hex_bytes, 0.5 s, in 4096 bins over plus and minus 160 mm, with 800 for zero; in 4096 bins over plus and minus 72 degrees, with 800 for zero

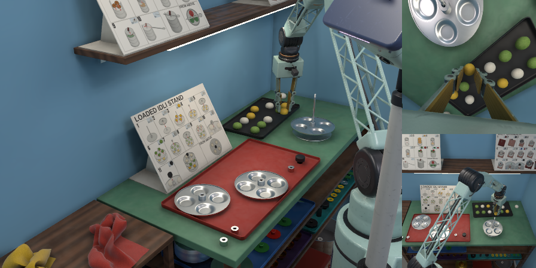R 369 819 1989, -1 99 11, -99 0 -13, 36. Camera 1715, -1 43 90, 100 2 0

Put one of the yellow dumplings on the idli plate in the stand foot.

AD15A76F0802807847CCB
